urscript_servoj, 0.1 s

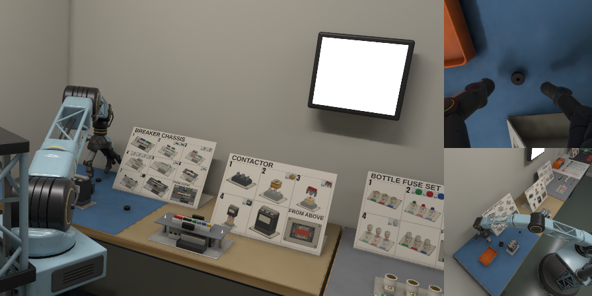R joints -48 63 0 45 0 71 37, 670 687 53, 1 0 -100, 98 20 1, 71, tips 0 -48 176, 30 125 157, 0 46 178, -30 125 156. Torso joints 489. Base. Camera -426 -976 680, 74 63 -23, 66 -74 11
servoj([-0.8451, 1.1050, 0.0014, 0.7873, -0.0064, 1.2422, 0.6455])
rq_move(136)
set_thumb([0.000, -0.048, 0.176])
set_index([0.030, 0.125, 0.157])
set_middle([0.000, 0.046, 0.178])
set_ring([-0.030, 0.125, 0.156])
set_torso([0.489])
set_base([0.000, 0.000, 0.0000])

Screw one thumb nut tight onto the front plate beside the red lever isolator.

servoj([-0.8439, 1.1233, 0.0016, 0.8042, -0.0067, 1.2065, 0.6449])
rq_move(170)
set_thumb([0.000, -0.036, 0.176])
set_index([0.030, 0.125, 0.156])
set_middle([0.000, 0.034, 0.178])
set_base([0.000, 0.000, 0.0002])
